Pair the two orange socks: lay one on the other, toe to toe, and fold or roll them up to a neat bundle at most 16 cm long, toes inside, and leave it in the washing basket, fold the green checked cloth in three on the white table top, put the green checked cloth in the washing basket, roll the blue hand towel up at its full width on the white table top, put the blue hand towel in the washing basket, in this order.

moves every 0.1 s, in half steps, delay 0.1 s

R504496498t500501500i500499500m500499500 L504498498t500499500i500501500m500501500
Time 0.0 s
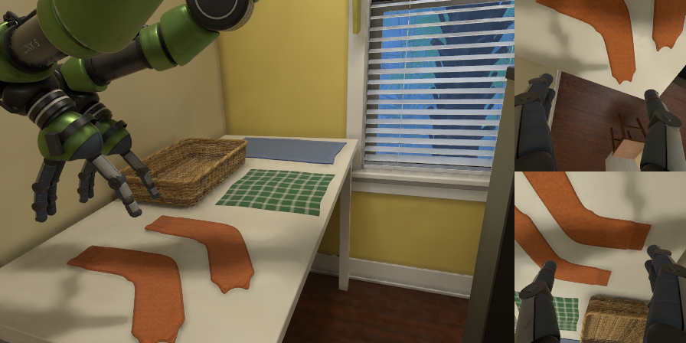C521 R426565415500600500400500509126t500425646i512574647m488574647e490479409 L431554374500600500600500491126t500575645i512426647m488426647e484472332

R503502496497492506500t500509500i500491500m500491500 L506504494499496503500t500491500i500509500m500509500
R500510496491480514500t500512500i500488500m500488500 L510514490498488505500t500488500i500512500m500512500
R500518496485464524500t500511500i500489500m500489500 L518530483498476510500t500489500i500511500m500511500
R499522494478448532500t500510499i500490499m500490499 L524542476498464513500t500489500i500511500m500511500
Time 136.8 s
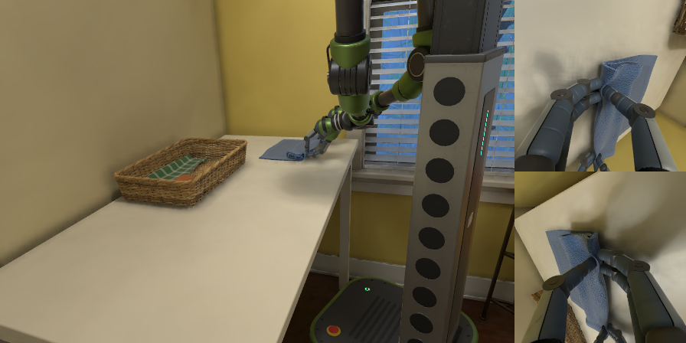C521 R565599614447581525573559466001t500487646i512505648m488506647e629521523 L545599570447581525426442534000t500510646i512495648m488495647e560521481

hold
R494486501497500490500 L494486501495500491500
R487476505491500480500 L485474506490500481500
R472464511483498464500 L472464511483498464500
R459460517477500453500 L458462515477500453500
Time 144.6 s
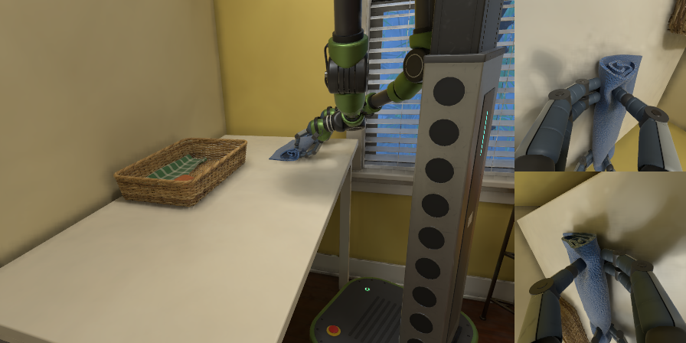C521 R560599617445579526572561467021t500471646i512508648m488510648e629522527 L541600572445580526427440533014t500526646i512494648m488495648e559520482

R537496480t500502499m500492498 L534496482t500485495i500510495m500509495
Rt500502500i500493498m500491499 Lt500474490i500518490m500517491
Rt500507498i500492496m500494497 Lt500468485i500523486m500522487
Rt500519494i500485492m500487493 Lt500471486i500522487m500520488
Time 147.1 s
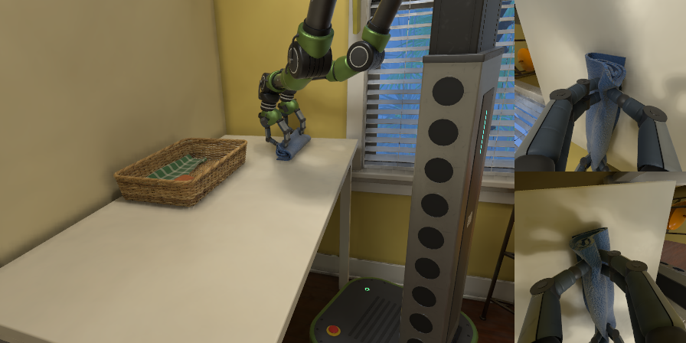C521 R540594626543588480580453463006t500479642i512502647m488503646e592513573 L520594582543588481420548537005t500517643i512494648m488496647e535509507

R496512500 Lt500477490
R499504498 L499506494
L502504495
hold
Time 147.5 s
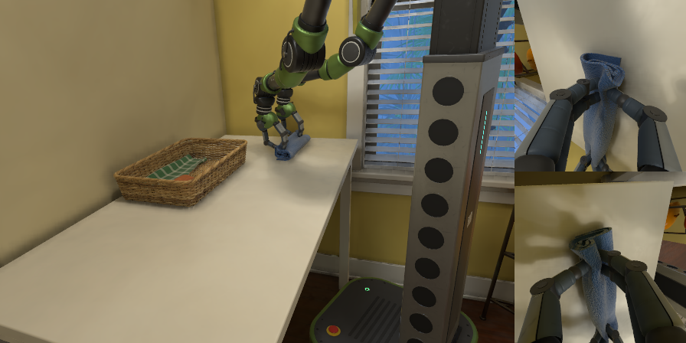C521 R540595626545587479579450464006t500479642i512502647m488503646e589511575 L519595582546586480422550537005t500517643i512494648m488496647e533507510

hold
hold
hold
hold
R497498499504500507500t500521492i500477487 L498502496502500508500t500478490i500523487m500521488
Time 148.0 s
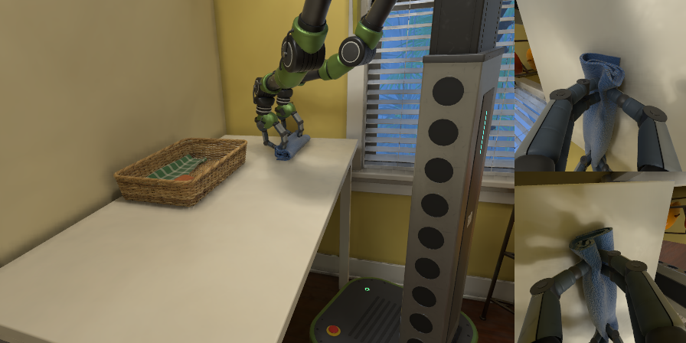C521 R540595626545587479579450464006t500479642i512502647m488503646e589511575 L519595582546586480422550537005t500517643i512494648m488496647e533507510

R494500501508500516500t500509498i500494495m500496496 L495502498507500517500t500491497i500507495m500505496
R490498503511500521500t500483504i500528502m500529503 L491502500510500524500t500518504i500474502m500473502
R488496504513500525500t500465503i500551499m500547501 L489500501511500526500t500538503i500455500m500453501
R487494505513500525500t500462501i500549499m500545500 L489496501512500527500t500542501i500456499m500455500
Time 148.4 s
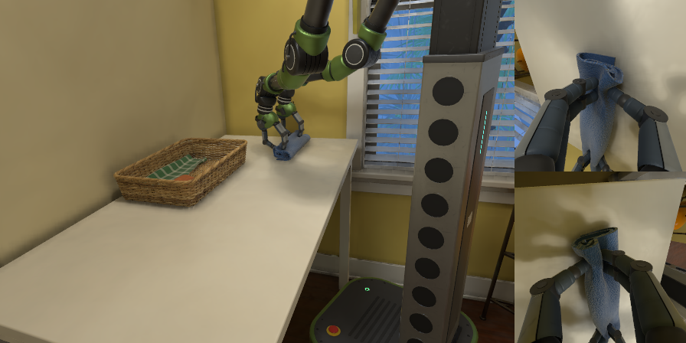C521 R538595627536592483583460462042t500465646i512524649m488525649e593514572 L517596582537591484417541538040t500532646i512474649m488475649e536510506

R487492505511500526500t500475499m500532497 L487492505512500527500t500529499i500467497m500462496
R487490505511500526500t500490499i500515497m500517497 L487490505512500527500t500511499i500484497m500483497
R487488505512500527500t500498500i500506499m500508499 L487488505511498526500t500501500m500494499
R490478503513500529500 L490478503512500527500i500498500
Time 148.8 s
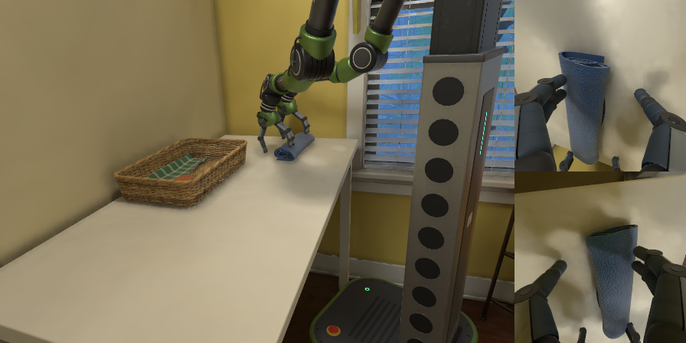C521 R535594628523597490588475459098t500441645i512556647m488556647e599517567 L514595583524597490412526540100t500559645i512443646m488442646e539513502

R495468498513500529500t500501500m500501500 L494466501513500529500
R499456498514500531500 L501458497515500533500m500501500
R504454495515500533500 L508456494515500533500
R514466492515500528500 L521466489515500528500
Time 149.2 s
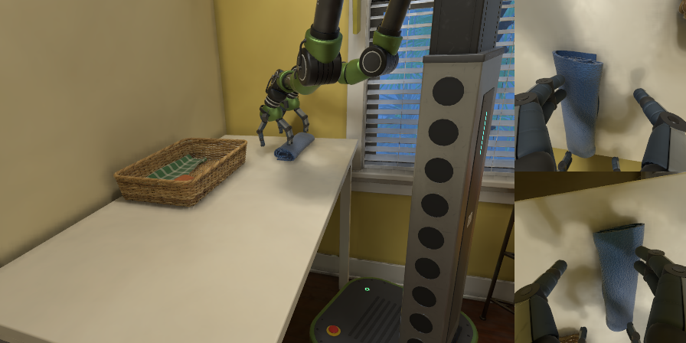C521 R534589629506600497591493458098t500442645i512557647m488557647e606520561 L514590584507600497409507542098t500558646i512443647m488443647e544516495

R523480488512500523500 L532478483512500523500
R532492483508500516500 L542492477508500516500
R534500482507500512500 L547500477507500512500
R530502484505500509500 L543502479505500509500
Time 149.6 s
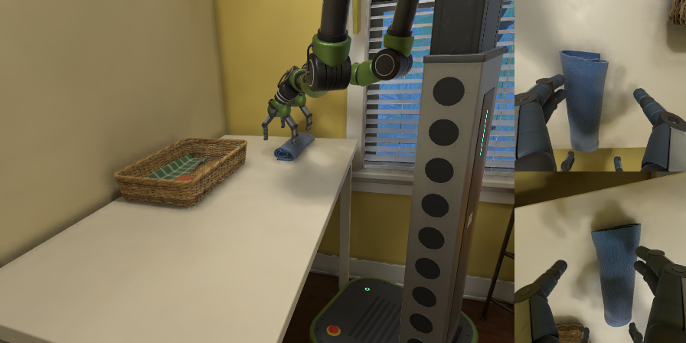C521 R538587627495600503591506458098t500442645i512557647m488557647e614523553 L519587581496600503409495542098t500558646i512443647m488443647e548519487

R524502485504500507500 L532502483504500507500
R516500492 L520502487
R508500494
hold
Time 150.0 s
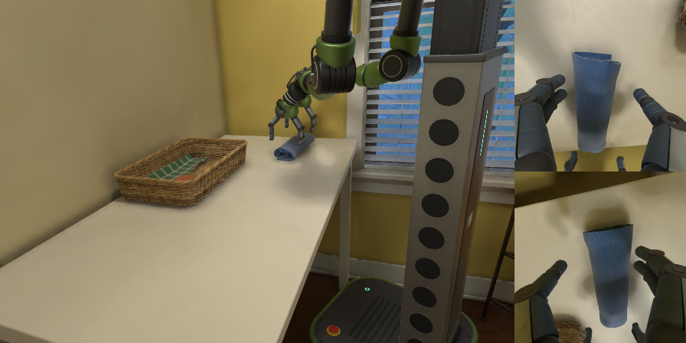C521 R541587625492600504590509458098t500442645i512557647m488557647e617523550 L523587579493600504409491542098t500558646i512443647m488443647e549520484

hold
hold
R504514495497500495500 L501514497498500496500
R508528494495500491500 L501528497495500491500
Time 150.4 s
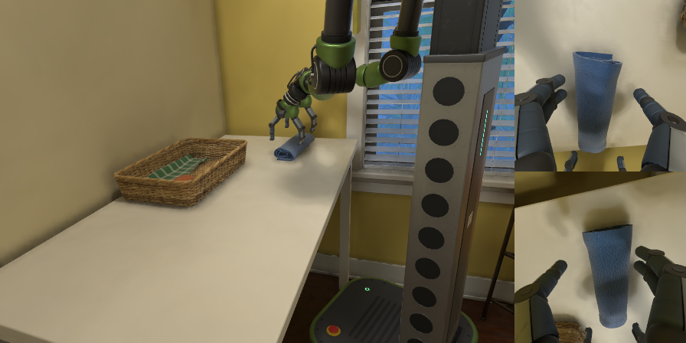C521 R541587625492600504590509458098t500442645i512557647m488557647e617523550 L523588579493600504409492542098t500558646i512443647m488443647e549520484

R511548494493500488500 L501548497493500488500
R511558494493500488500 L502558499493500488500
R509560495 L502560499495500491500
R504554495 L501556497
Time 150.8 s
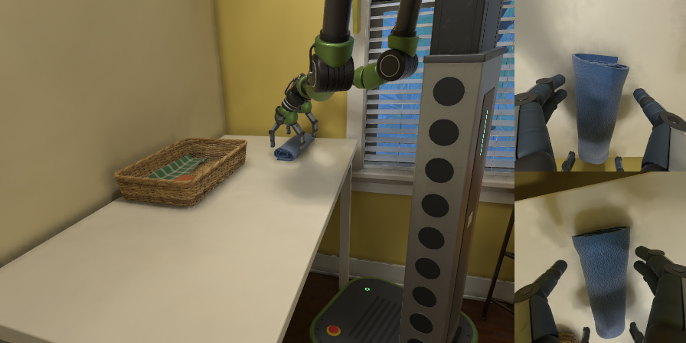C521 R543596625499600500591501458098t500442645i512557647m488557647e615523553 L524596579499600500409499542098t500558646i512443647m488443647e548519488

R503544496 L501542497
R501530497 L500532496
R501518497 L501518497
hold
